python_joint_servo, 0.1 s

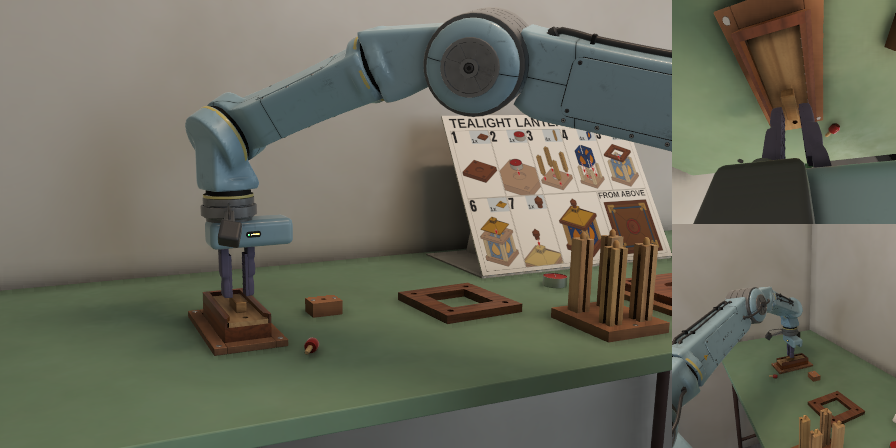R joints -24 70 -10 42 -13 83 16, 719 251 62, -2 0 -100, -40 -91 1, 16. Torso joints 502. Base. Camera 4 786 304, 69 -70 -18, -71 -70 0
arm.servo_j([-0.418, 1.223, -0.180, 0.730, -0.224, 1.446, 0.287])
arm.gripper.move(0.016)
torso.move(0.502)
base.move(0.000, 0.000, 0.000)

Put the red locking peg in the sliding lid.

arm.servo_j([-0.375, 1.194, -0.145, 0.769, -0.183, 1.581, 0.298])
